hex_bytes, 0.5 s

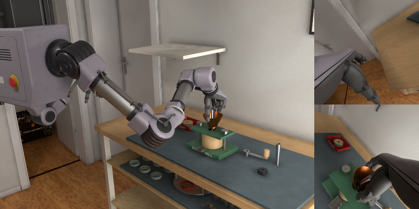R 215 467 1277, 0 100 0, 53 0 85, 76, tips 15 1 125, 25 93 126, 5 92 126, -12 43 55, -28 40 50. L -385 491 1716, 0 100 0, -57 0 -82, 96, tips 15 12 123, 26 -105 124, 5 -106 125, -16 -106 122, -40 -102 103. Base. Camera 641, -2 30 95, 100 5 0

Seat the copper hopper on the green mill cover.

81179F8596508047C25C8800800800800800800800800800800800800800800800800800800800800800000800800800800800800800800800800800800800800800800800800
